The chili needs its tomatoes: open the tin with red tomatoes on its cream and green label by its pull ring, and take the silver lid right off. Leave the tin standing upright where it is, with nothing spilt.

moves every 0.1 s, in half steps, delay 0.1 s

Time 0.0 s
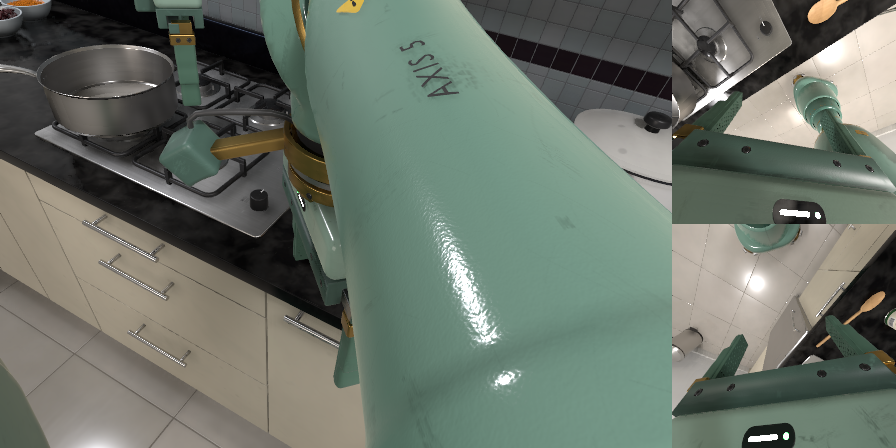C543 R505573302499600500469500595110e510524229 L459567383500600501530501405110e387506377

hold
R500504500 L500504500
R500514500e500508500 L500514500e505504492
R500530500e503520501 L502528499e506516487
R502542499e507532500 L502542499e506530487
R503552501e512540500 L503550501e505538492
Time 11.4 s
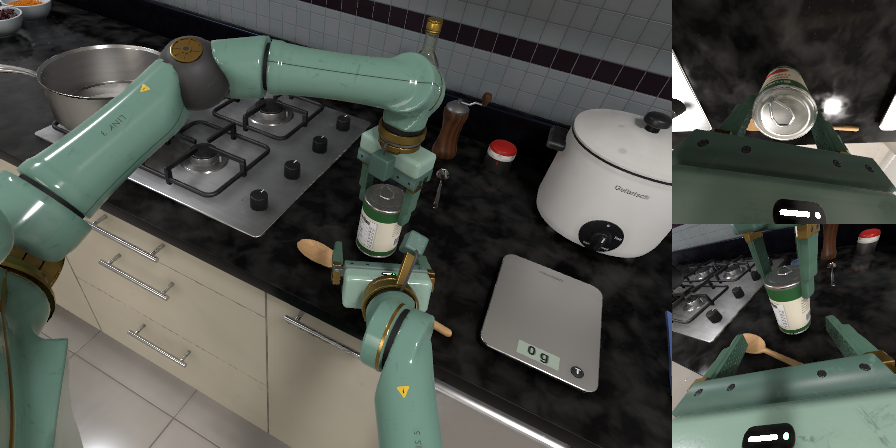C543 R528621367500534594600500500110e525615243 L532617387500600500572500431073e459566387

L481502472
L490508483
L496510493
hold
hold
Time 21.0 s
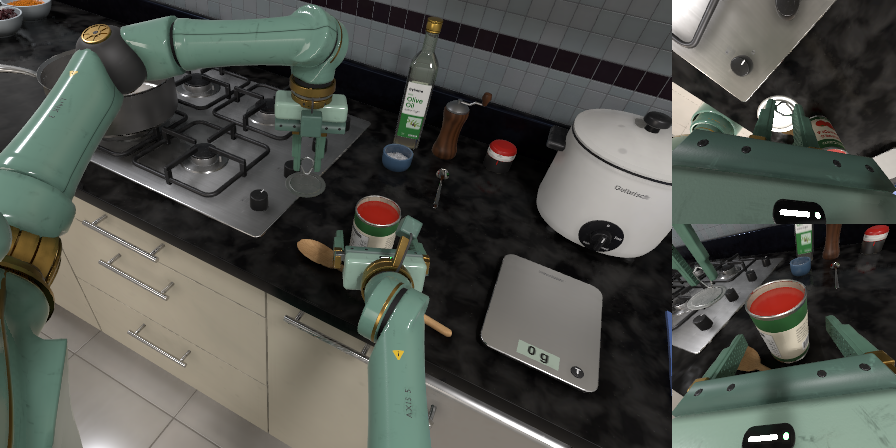C543 R528624375501534594600499499110e521613251 L498614405500600500600500506024e427572401

R496462426 L498582501e494538510
R498472441 L497566499e495530508
R497482467 L499544498502500499500
L499528498
L499514498
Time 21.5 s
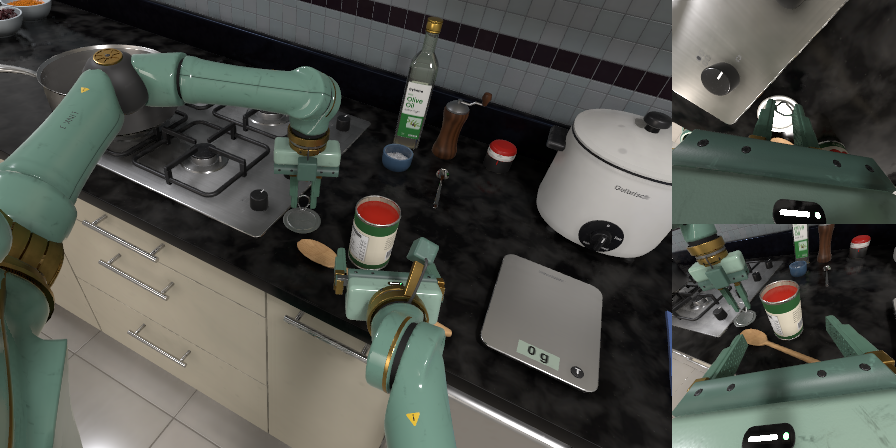C543 R528616358501534594600499499110e529612235 L498634405500600500600500506024e426581403

hold
R499498498
hold
hold
hold
L498500501500500500516
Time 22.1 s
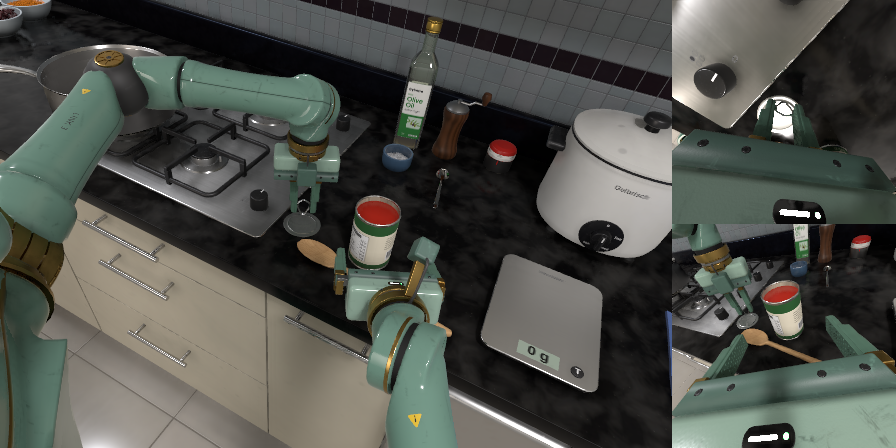C543 R528616358500534594600500500110e529611235 L498636405500600500600500506024e426581404

hold
hold
L499498498
L499482498
L500456500
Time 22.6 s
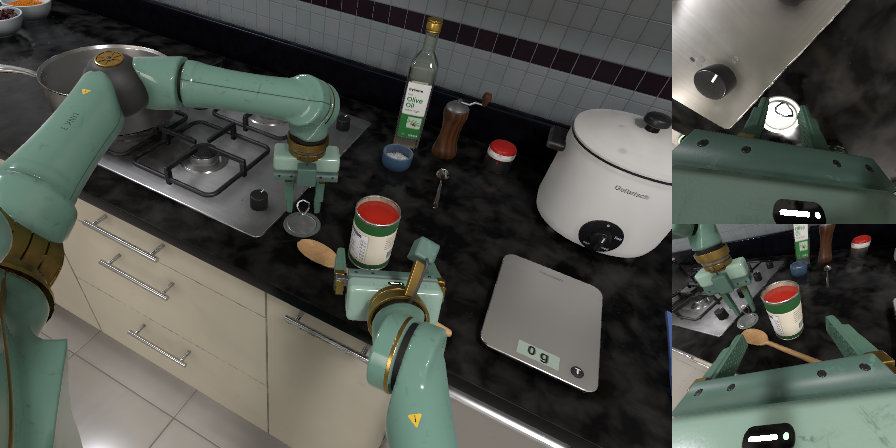C543 R528616358500534594600500500110e529611235 L498636405500600500600500506040e426581404

L502428499
L501406497
L504396495e512462488
L511394491
L531414477498500501540
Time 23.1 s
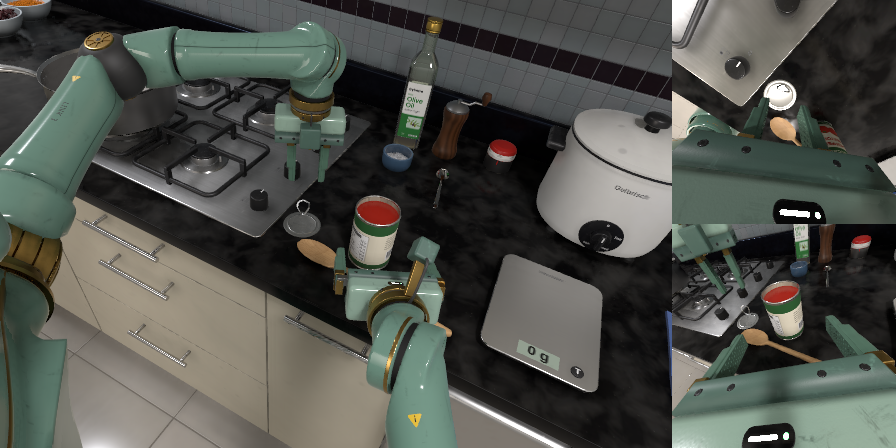C543 R528615358500534594600500500110e529611235 L499614405500600501600500506040e427574402

L557450455498500501540
L578480440500500500540
L587496435500500500540e582478466
L583502437e579488465
L575506442e572494464
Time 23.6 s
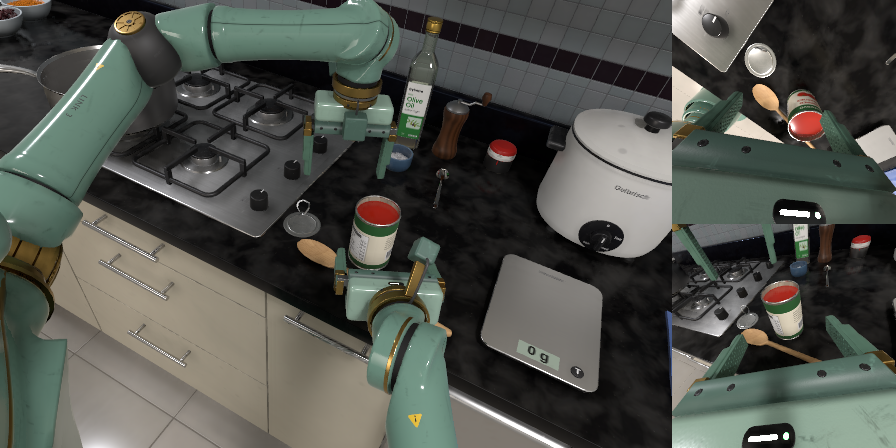C543 R528616358500534594600500500110e529611235 L516605392499600500600501506110e443563394

L564504451e561496466
L549504462
L531502474
L513500487
hold
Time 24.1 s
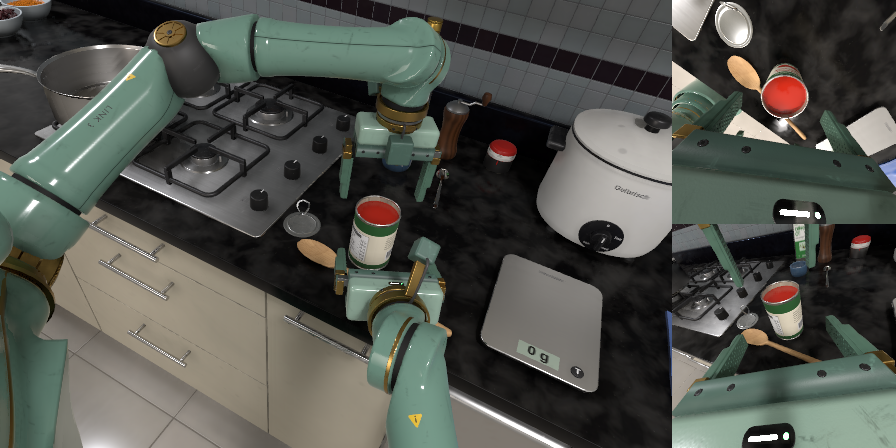C543 R528616358500534594600500500110e529611235 L529606382500600500600500506110e457561386

hold
L497522499502500499490
L497544499
L497554502
L498550504e496528516
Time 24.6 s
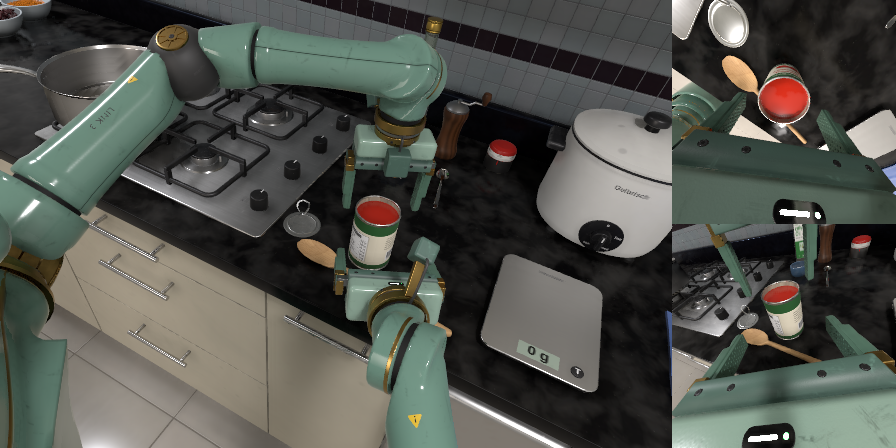C543 R528616358500534594600500500110e529611235 L529612382500600501600500506100e457563387

L498538501
L497526499
hold
hold
L499498498
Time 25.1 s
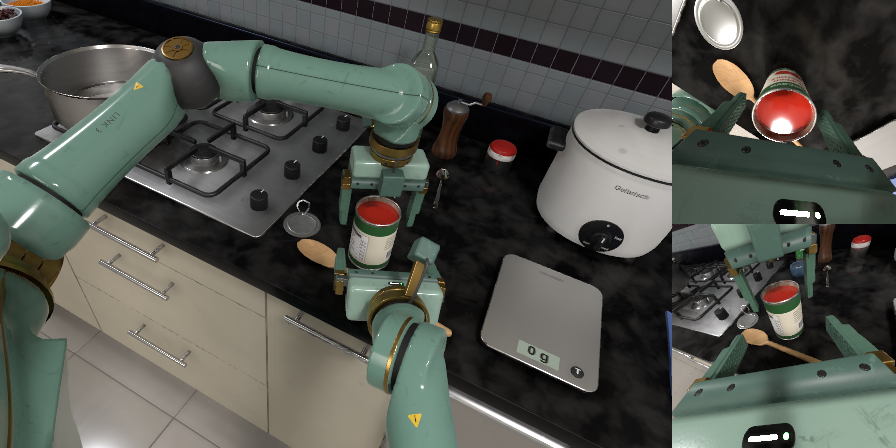C543 R528616358500534594600500500110e529611235 L529619382500600501600500506100e457568389

L499498498500500500467
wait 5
L500500500500500500490
hold
hold
hold
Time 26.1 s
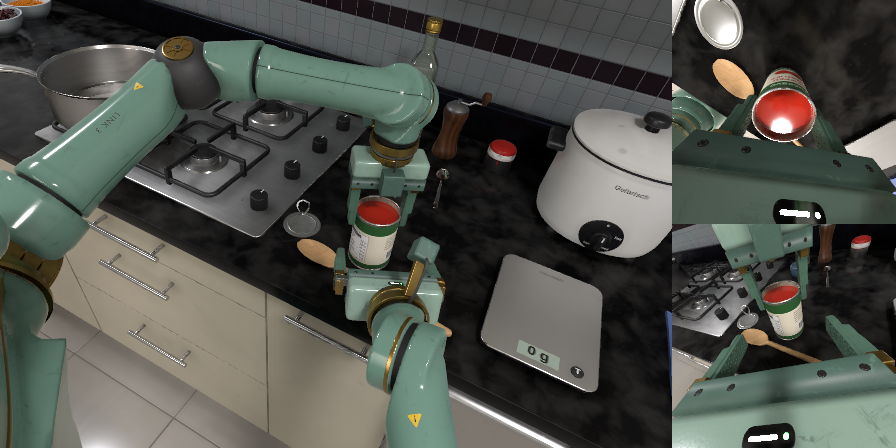C543 R528616358500534594600500500110e529611235 L529619382500600500600500506073e457567389

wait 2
L498490501500512500500
L496482505500526500500
L491474517499532498500
L485474530501532497500
L477480548502532499500
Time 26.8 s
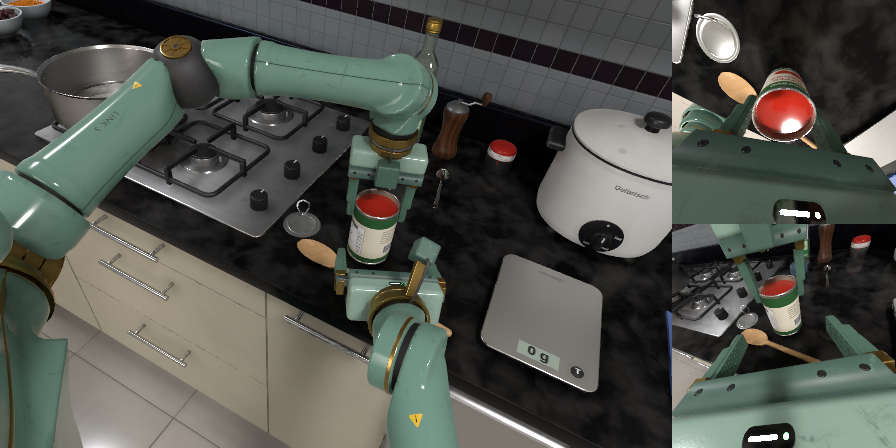C543 R528616358500534594600500500110e529611235 L528616385500600500599500488073e456567389

L473490560500532500500e475522521
L470496564500532500500e475522521
L470498564500532500500e481520518
L473496560500532500500
L474500555500532500500
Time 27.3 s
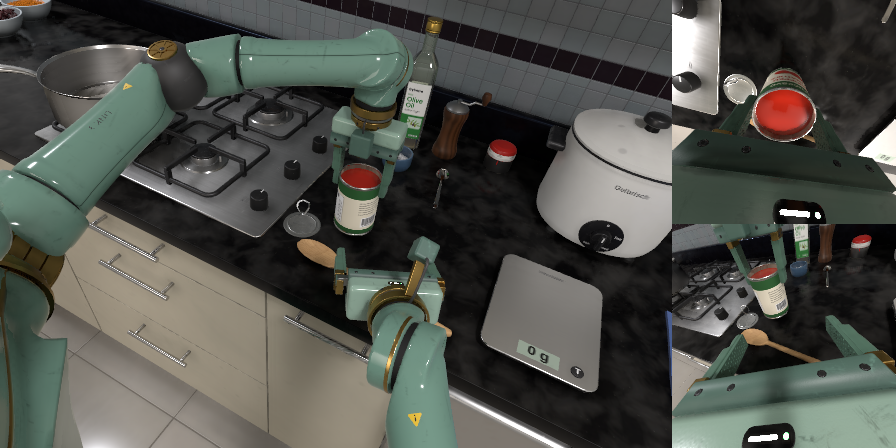C543 R528616358500534594600500500110e529611235 L521615400500600500591500459073e450571394

L479508543502532499500
L485516530502532499500
L492516514500530500500
L496512505500528500500
L497504499500518500500
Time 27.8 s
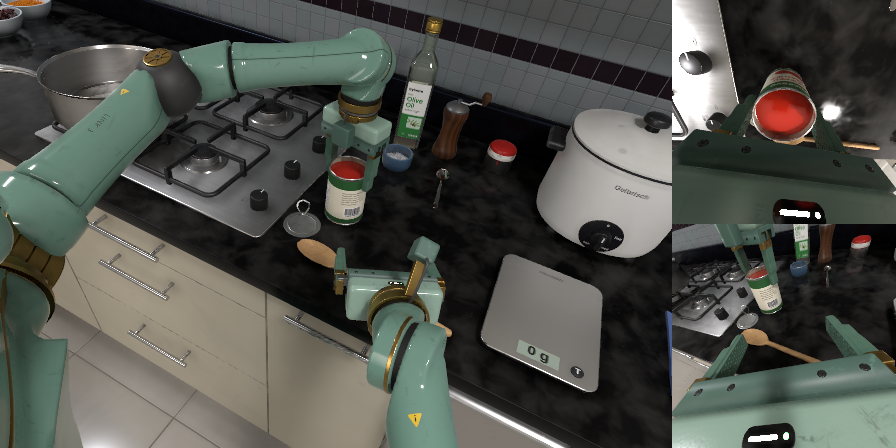C543 R528616358500534594600500500110e529611235 L518619409500600500576500435073e447576397

hold
L499500498500502500500
hold
hold
L500502500499500498532
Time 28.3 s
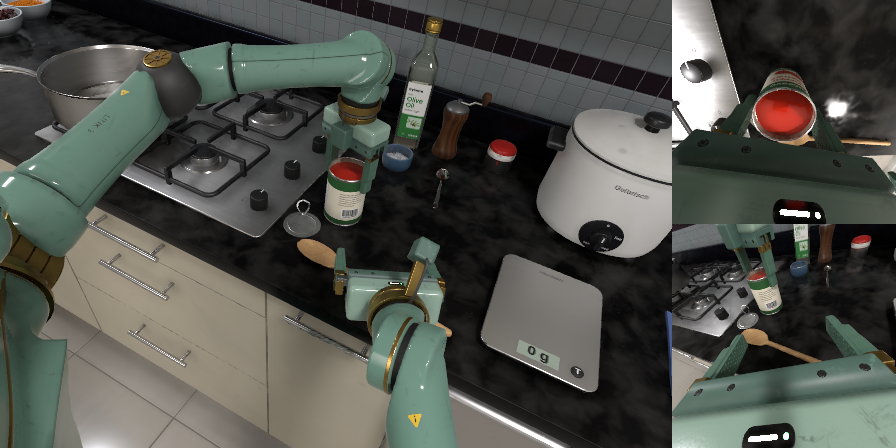C543 R528616358500534594600500500110e529611235 L518619409500600501572501430073e447576397

hold
hold
hold
L497494499
L499470498
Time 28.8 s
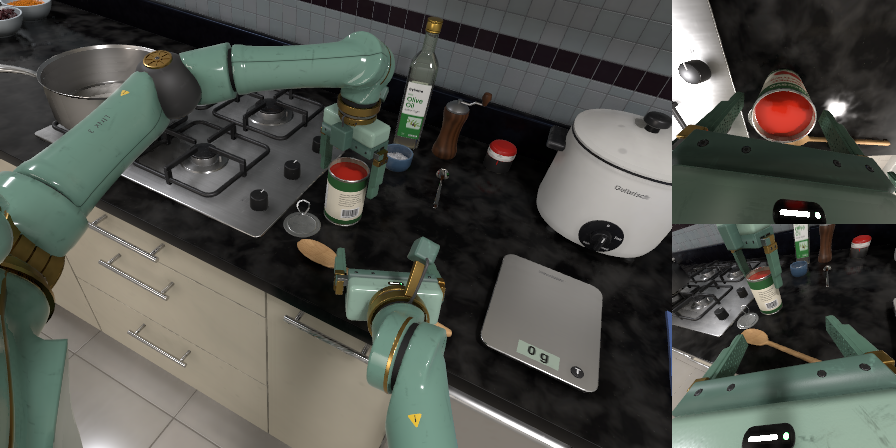C543 R528616358500534594600500500110e529611235 L518620409501600501572500430105e447577397

L499444498e511478491
L497422495e508468486
L489416490e505460485
L472422477e483464494
L455436464
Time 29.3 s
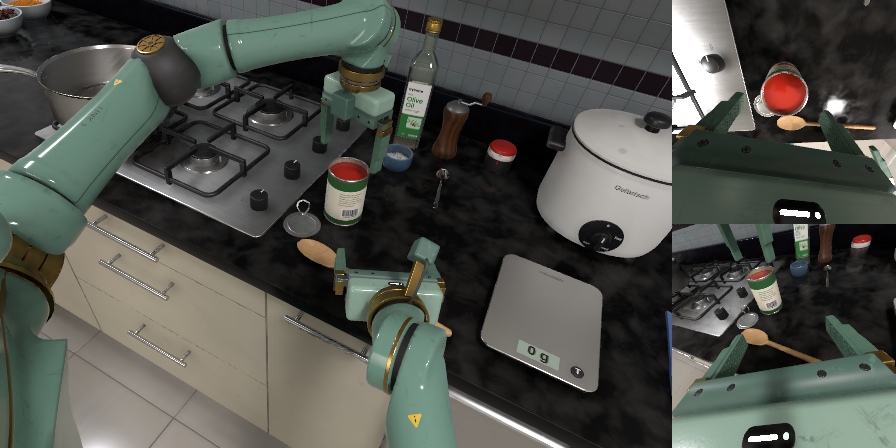C543 R528616358500534594600500500110e529611235 L516603408501600501572500431105e448570395

L445454458
L450468462499500503500
L470484476
hold
hold
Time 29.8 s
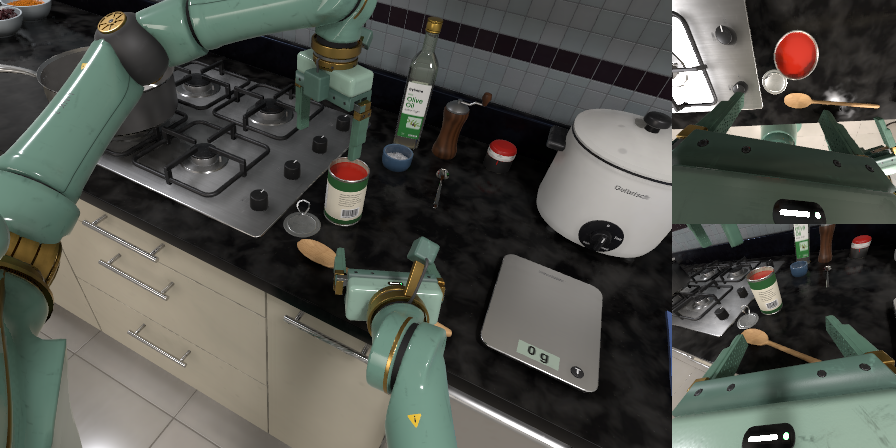C543 R528616358500534594600500500110e529611235 L506594400501600501572500430105e438564396

hold
hold
hold
hold
hold
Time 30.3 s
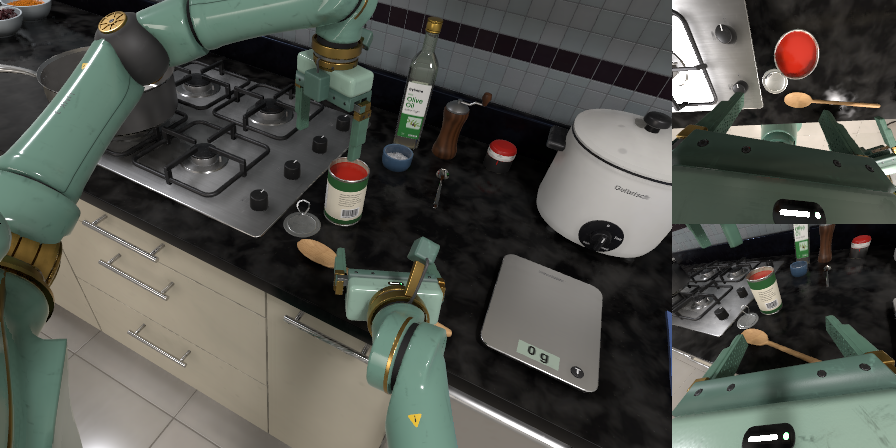C543 R528616358500534594600500500110e529611235 L506595400500600501572500431105e438564396

hold
L499498498
hold
hold
hold
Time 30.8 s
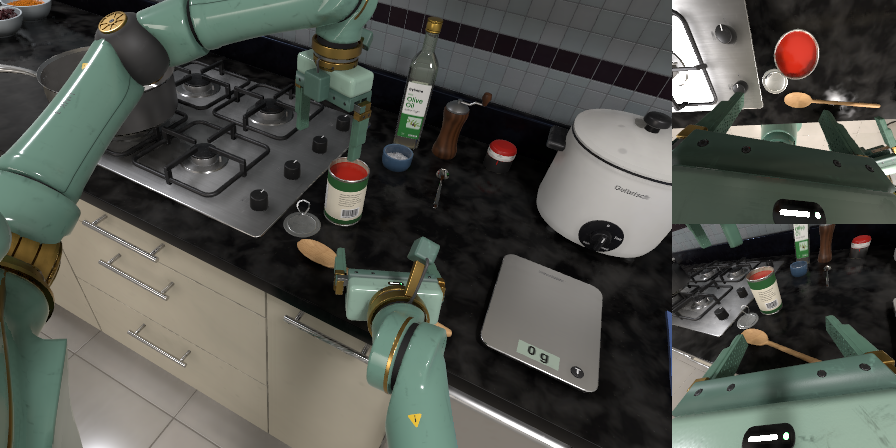C543 R528616358500534594600500500110e529611235 L506595400500600501572500431105e438564396

done
